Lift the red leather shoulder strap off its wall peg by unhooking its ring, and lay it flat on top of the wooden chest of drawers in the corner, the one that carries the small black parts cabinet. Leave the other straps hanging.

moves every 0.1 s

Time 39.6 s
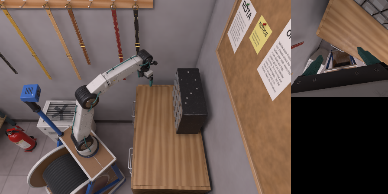C555 R496763468500600500570500429110

hold
R499497501501499499500
R497494504503499499500
R493487507506498498500
R490481511509496496500
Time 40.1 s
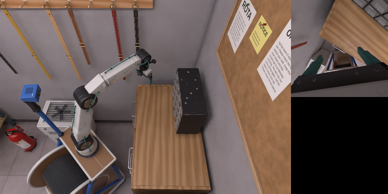C555 R494759470502600507572503431110

R486473515513495494500
R485469518515494493500
R483466519516493493500
R483466520516493493500
R483465519516494493500
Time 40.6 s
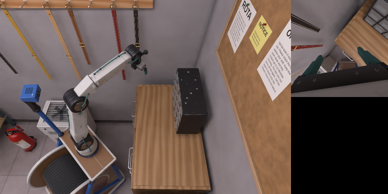C555 R485741480512593535581511442110

R483465519516494493500
R482465519516493493500
R482465519516493493500
R482465519517493493500
R482464519517493493460
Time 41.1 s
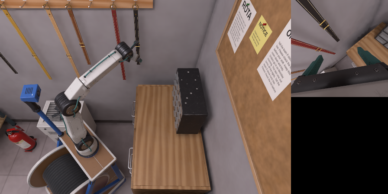C555 R475722491517576563589516457110

R482464518516493493460
R482464518516493493460
R481463518517494493500
R481463518517494493500
R481463517516493493477
